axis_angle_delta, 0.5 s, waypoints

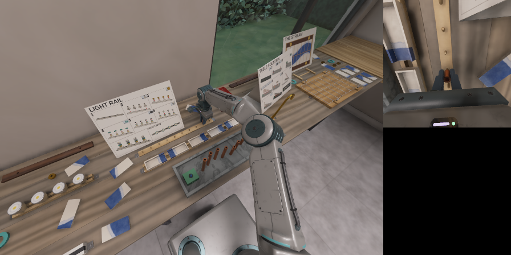R 287 642 39, 0 -1 -100, 0 100 -1, 15. Base. Head 60 54. Camera -40 214 717, 29 51 -81, 87 -50 0

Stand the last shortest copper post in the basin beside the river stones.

position: 6.7 -7.0 2.7; gripper: 0.8
base: 0.0 0.0 0.0
